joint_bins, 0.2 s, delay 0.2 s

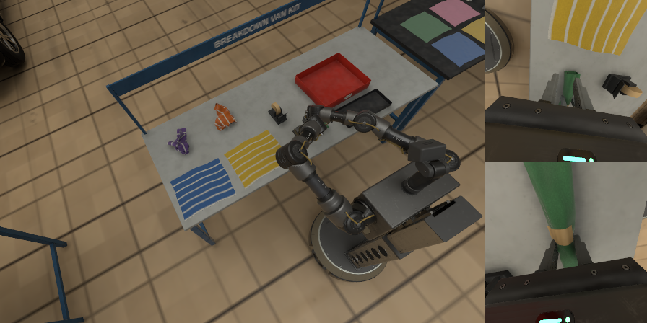R joints 100 -21 -135 33 -68 45 59, 643 13 27, 0 0 -100, -100 -1 0, 30. L joints 123 19 -118 104 -65 12 84, 570 159 141, 26 0 -97, 97 1 26, 28. Torso joints 605. Base. Camera 15 696 1407, 43 -15 -89, -48 -87 -9

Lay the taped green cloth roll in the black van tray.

132 128 123 132 134 133 134 46 129 128 128 128 128 129 128 66 126 128 128 128
